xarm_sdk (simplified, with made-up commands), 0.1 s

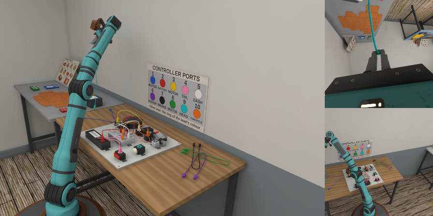R 629 422 556, -24 76 -60, -95 -30 0, 12. Base. Camera -463 -1189 725, 72 61 -33, 66 -75 3
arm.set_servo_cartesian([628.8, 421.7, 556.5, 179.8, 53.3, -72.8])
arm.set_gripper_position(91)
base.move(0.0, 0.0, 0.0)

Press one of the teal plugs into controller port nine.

arm.set_servo_cartesian([627.3, 421.2, 556.8, 179.8, 53.3, -72.8])
arm.set_gripper_position(0)
base.move(-0.1, -0.1, 0.0)
